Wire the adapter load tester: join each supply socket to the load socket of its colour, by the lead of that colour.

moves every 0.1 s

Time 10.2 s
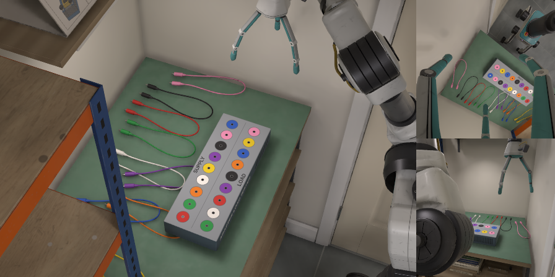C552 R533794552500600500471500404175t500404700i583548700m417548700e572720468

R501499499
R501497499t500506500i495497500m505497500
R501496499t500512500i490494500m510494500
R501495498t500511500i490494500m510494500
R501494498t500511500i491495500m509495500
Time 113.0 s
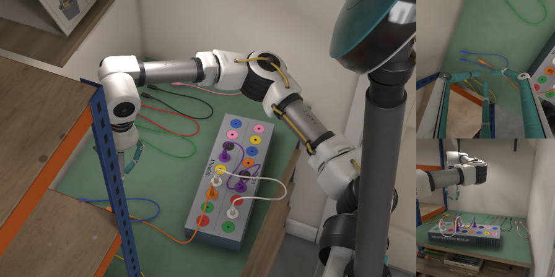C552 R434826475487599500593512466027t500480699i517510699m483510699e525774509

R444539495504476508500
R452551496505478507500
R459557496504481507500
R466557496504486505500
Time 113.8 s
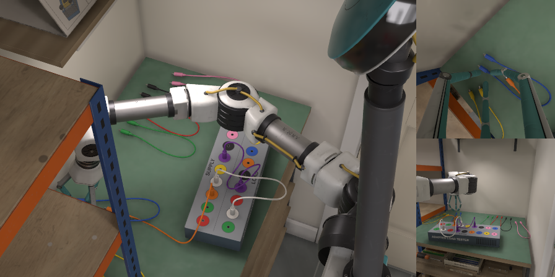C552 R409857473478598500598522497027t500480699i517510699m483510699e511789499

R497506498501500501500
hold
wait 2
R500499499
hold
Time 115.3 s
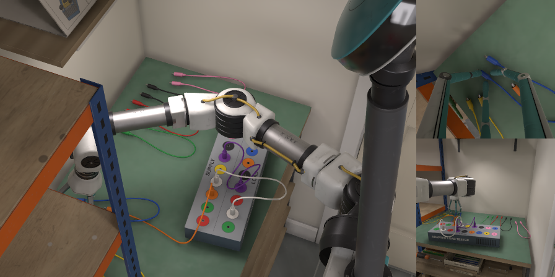C552 R406866472476597500597524498025t500482699i517510699m483510699e509793497

R498505501500500502500
R501504501501500503500
R501504501501500504500t500498501i498499500m502499500
R500504500501500506500t500501500i498498499
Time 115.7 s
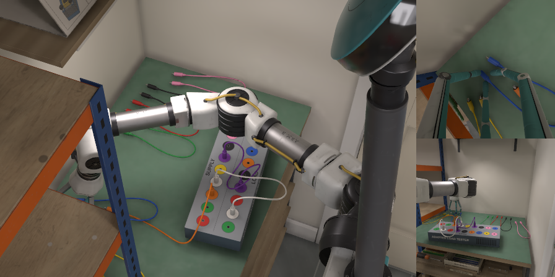C552 R405867473471596500596529499025t500480699i516509699m484509699e511794499

R499505501500501509500t500506499i493496498m507496498
R498504500500501511500t500506498i493496498m507496498
R499504500500500512500
R500502500501500511500
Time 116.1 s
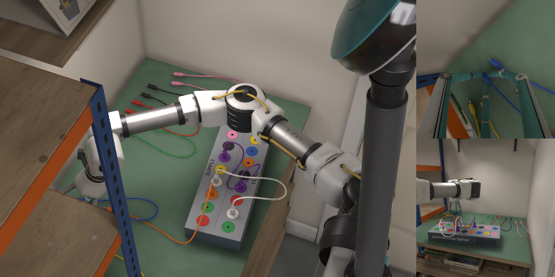C552 R403867473459591501591541498013t500485697i510506697m489506697e516795503

R500501500501500510500
R500498499500500508500t500504500i495497499m505497499
R501493499500500506500t500506499i494496498m506497498
R501483499t500507498i492495497m508496497
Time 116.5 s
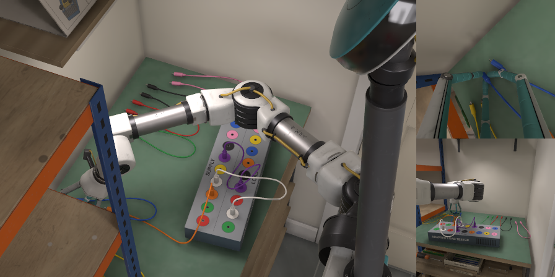C552 R403866473451587501587549499011t500487698i509505697m490505697e520797507

R501475499t500508498i490494497m510495497
R501478499
hold
Ri490495496m510495496
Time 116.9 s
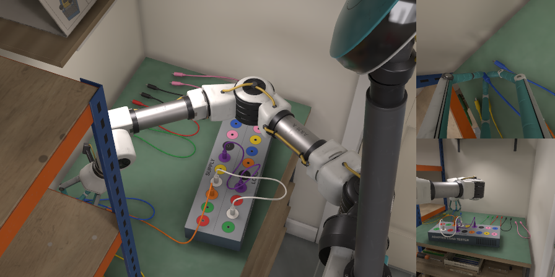C552 R403860473450587501587550498010t500488698i509505698m490505698e521794507

Rt500506498
hold
R502497499t500508498i487493495m513493495
R511493505t500514495i480489491m520489491
R523486512t500515494i479489489m521489490
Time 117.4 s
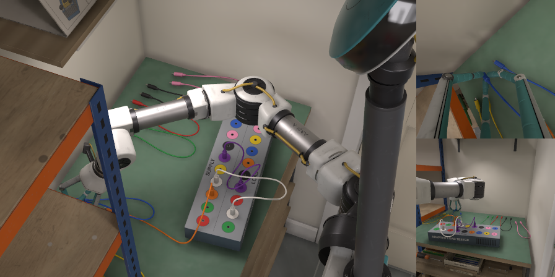C552 R404860474450587501587550499009t500488698i508505698m491505698e522794508

R539478523502498499500m522489490
R551471530504496497500i479489490
R558467534509491493500t500514495
R560465535512487490500
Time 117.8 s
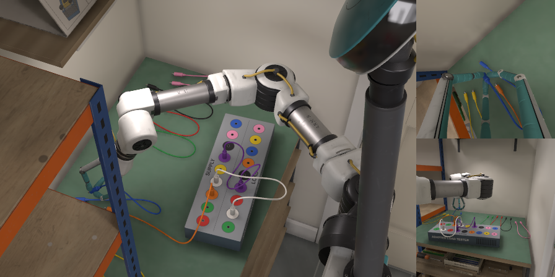C552 R419851484453588503588547505008t500489697i508505697m491505697e536789516

R560466534516482486500
R560466534517480484500e531475511
R559466534518478482500
R559465534517476480500
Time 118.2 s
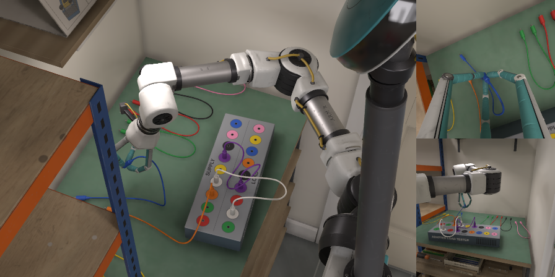C552 R441840497466593512590529533008t500489697i508505697m491505697e548781521

R559466534517475478500
R559468534516474477500
R560472535515475477500i479490490m523489489
R561477536513475477500
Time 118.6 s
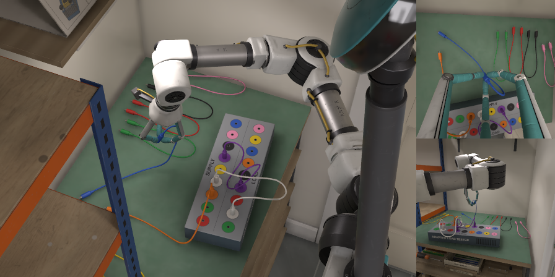C552 R463830510485596523579497562008t500489697i508505697m491505697e556775523

R563485537511476477500
R564491538510477477500e535496505
R565496539508479478500
R565499538507481479500
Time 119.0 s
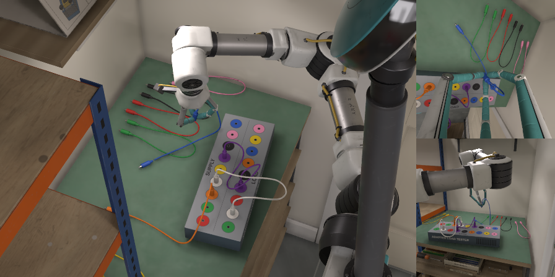C552 R486826524503594533554471579008t500489697i508505697m491505697e568773524

R565506538505485483500
R562514535503490488500t500513496i478490490m523490490
R549527528502495493500
R533538518501498497500
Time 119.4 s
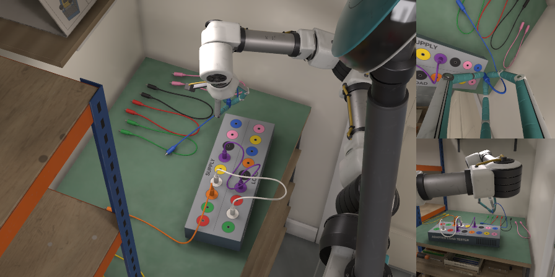C552 R508830538512592538537460584008t500489697i508505697m491506697e586778525

R516540508
R507533502
R502519499
hold
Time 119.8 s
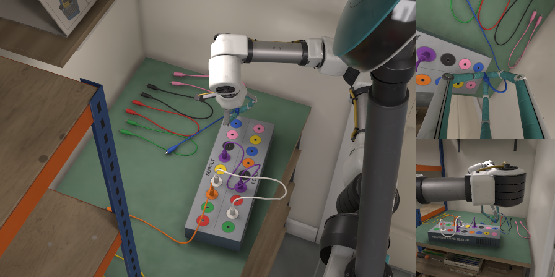C552 R512842540513591539536459584008t500489698i508505697m491505697e591782525

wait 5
R500498499
hold
hold
R499506498499500499500
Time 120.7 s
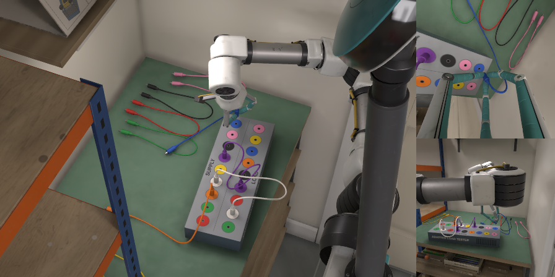C552 R512843540513591539536459584008t500489698i508505697m491505697e591782525

R499514498498500498500
R499518498498500498500
R500515498i478491490m524491489
R500512498
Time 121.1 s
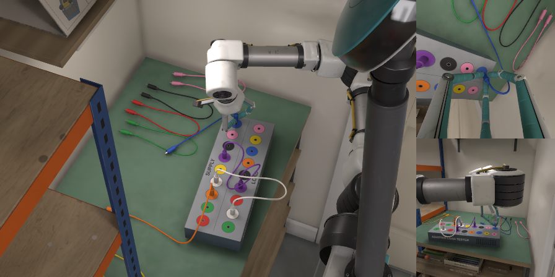C552 R512849540515592537535460585008t500489697i508505697m491506697e589783525

R500510497
R500507498
R501506499i478488490m521488491
hold
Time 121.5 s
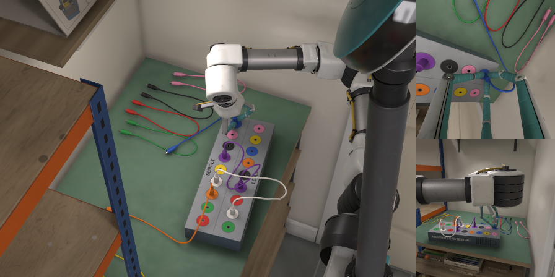C552 R512851539515592537535460585007t500490697i508507697m493507696e589783525

hold
hold
R501500500
R501499500499500500500t500507498i486493494m512492495
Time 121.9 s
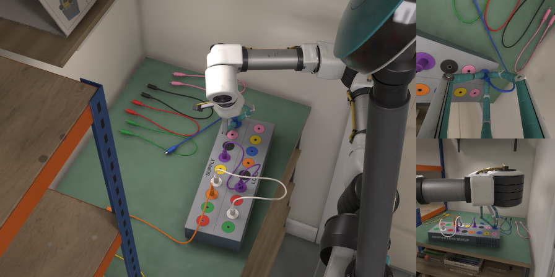C552 R512851539515592537535460585007t500490697i508506697m493507697e589784525

R501498500497500501500t500502499i495498498m504497498
R502498501495500502500t500500499i500501500m500501500
R503496502490500504500t500499500i501501500m499501500
R504494503486500506500t500499500i501501500m499501500
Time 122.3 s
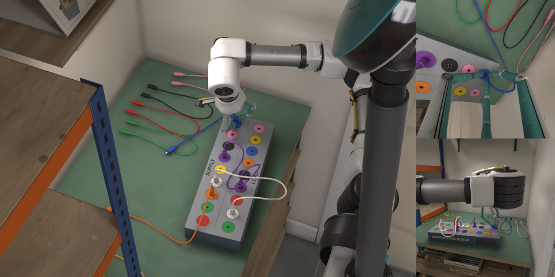C552 R512851540512595529536468588012t500488698i510508698m492508697e591784525

R504490505480500509500t500499500
R504487506477500510500
R503483505479500509500
R502482503485500507500
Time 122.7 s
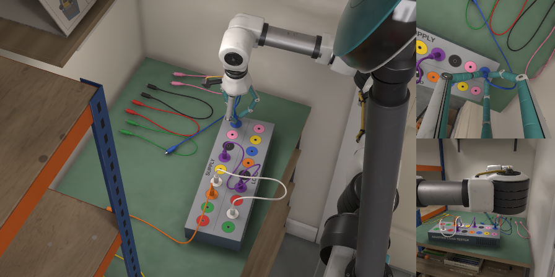C552 R512847540502600504538495592013t500486698i510508698m491509697e598785524

R501485501
Ri501500500m499500500
Rt500498501i503501501m496500501
R500499498500500500500t500497501i504501501m495500502
